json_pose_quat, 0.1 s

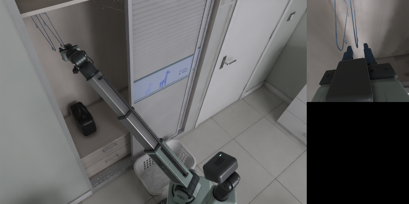R 842 -390 1596, 66 -67 -34, -71 -71 0, 36. Camera 244 571 2418, 6 -64 -77, -99 -16 5
{"arm": {"position": [0.842, -0.390, 1.596], "rotation": [0.221, 0.756, -0.313, 0.531], "gripper": 0.036}}

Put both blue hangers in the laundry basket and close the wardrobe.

{"arm": {"position": [0.866, -0.415, 1.599], "rotation": [0.220, 0.756, -0.314, 0.530]}}
